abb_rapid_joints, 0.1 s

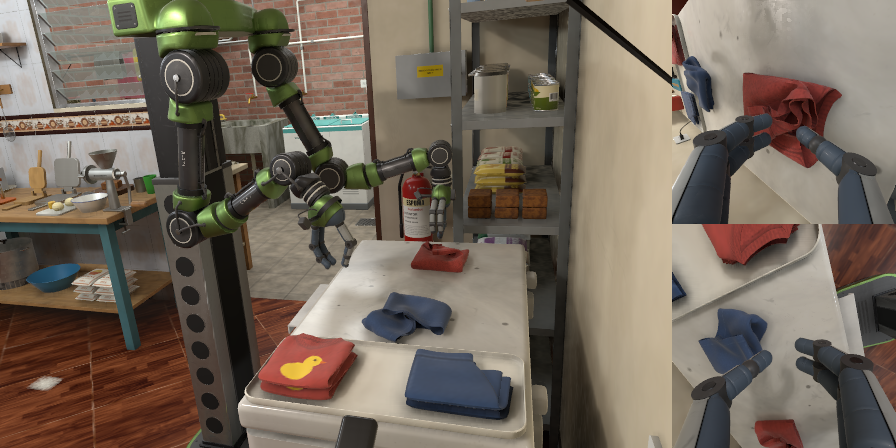R joints 5 -19 141 -7 -75 -171, 404 -266 152, 14 -2 -99, -95 26 -14, 25, tips 0 -22 145, 12 20 147, -12 20 146. L joints 6 18 88 -1 -103 -100, 571 186 71, -1 -63 -78, 8 77 -63, 26, tips 0 22 145, 12 -21 146, -12 -21 147. Torso joints 687. Base. Camera 790 -1316 598, -32 90 -30, 95 31 -9
T_ROB_R: MoveAbsJ [5.5,-18.8,141.2,-7.0,-74.7,-170.8], vmax, fine, tool0;
T_ROB_R: g_MoveTo 24.6;
T_ROB_R: Set_thumb [0.0,-21.6,145.1];
T_ROB_R: Set_index [11.5,20.2,146.5];
T_ROB_R: Set_middle [-11.5,20.0,146.4];
T_ROB_L: MoveAbsJ [6.0,17.6,88.1,-0.6,-103.4,-100.0], vmax, fine, tool0;
T_ROB_L: g_MoveTo 26.3;
T_ROB_L: Set_thumb [0.0,22.2,145.4];
T_ROB_L: Set_index [11.5,-21.3,146.4];
T_ROB_L: Set_middle [-11.5,-21.2,146.5];
Set_torso [687.3];
Set_base [0.0,0.0,0.0];

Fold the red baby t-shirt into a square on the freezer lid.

T_ROB_R: g_MoveTo 24.2;
T_ROB_R: Set_thumb [0.0,-21.3,145.0];
T_ROB_R: Set_index [11.5,20.5,146.3];
T_ROB_R: Set_middle [-11.5,20.7,146.5];
T_ROB_L: MoveAbsJ [5.0,17.7,90.4,-3.1,-105.1,-100.3], vmax, fine, tool0;
T_ROB_L: g_MoveTo 26.0;
T_ROB_L: Set_thumb [0.0,22.5,145.4];
T_ROB_L: Set_index [11.5,-21.8,146.5];
T_ROB_L: Set_middle [-11.5,-21.7,146.7];
